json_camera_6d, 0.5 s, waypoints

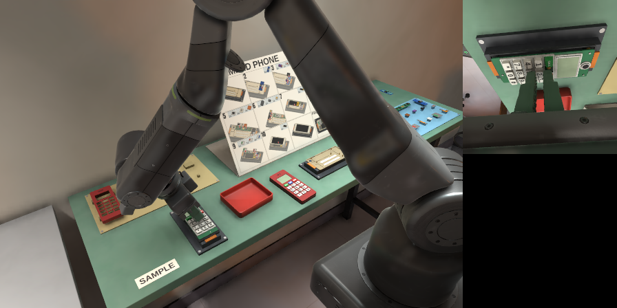R -81 136 747, 39 59 71, -55 -48 69, 8. Base. Camera 594, -4 -81 -58
{"arm": {"position": [-0.081, 0.136, 0.747], "rotation": [-0.743, 0.655, -0.138, -0.547, -0.475, 0.689], "gripper": 0.008}, "base": [0.000, 0.000, 0.000]}

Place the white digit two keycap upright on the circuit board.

{"arm": {"position": [-0.081, 0.136, 0.747], "rotation": [-0.743, 0.655, -0.138, -0.547, -0.475, 0.689], "gripper": 0.014}, "base": [0.000, 0.000, 0.000]}
